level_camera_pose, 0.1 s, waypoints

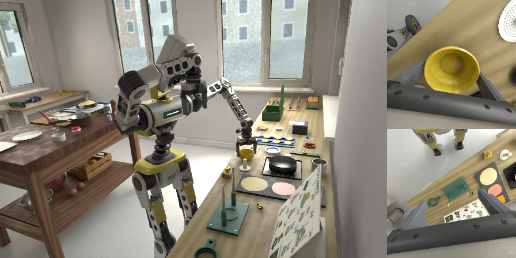R -12 318 1118, 0 100 0, 70 0 71, 110. L 298 766 1560, 0 100 0, 95 0 30, 109. Base. Camera 807, -2 35 94, 100 6 0
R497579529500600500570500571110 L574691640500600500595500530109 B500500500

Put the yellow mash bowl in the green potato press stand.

R497580529 L574691640500600500596500529093
